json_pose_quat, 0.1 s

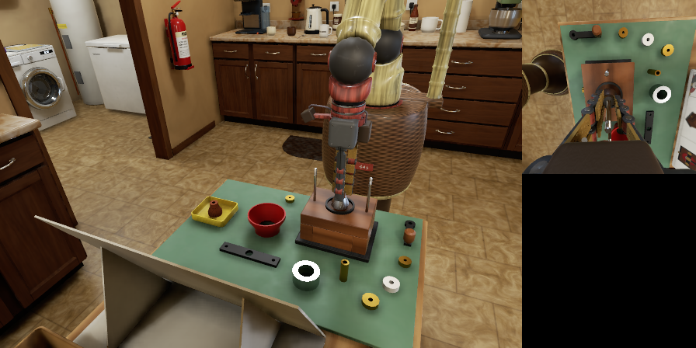R 630 -11 981, -1 0 -100, 100 -4 -1, 20. Camera 1267 78 1399, -79 -35 -51, -38 93 -5
{"arm": {"position": [0.630, -0.011, 0.981], "rotation": [0.002, -0.721, -0.693, 0.002], "gripper": 0.020}}

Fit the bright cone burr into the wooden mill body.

{"arm": {"position": [0.629, -0.011, 0.979], "gripper": 0.012}}
